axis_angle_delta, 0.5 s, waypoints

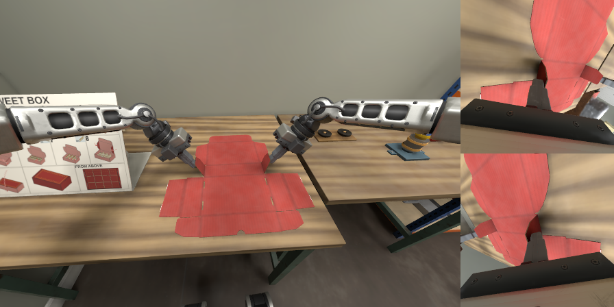R 491 -198 55, 3 52 -85, -4 -85 -52, 0. L 501 75 54, -3 -52 -86, -4 -85 52, 0. Base. Head -6 42. Camera 123 -9 428, 74 -8 -67, -11 -99 0

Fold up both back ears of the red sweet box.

right position: 0.2 4.7 -0.8; rotation: -1.00 0.04 -0.01 5.7
left position: -0.2 -4.5 -0.8; rotation: 0.99 -0.11 -0.01 5.9
base: 0.0 0.0 0.0
head: 0.1 0.0
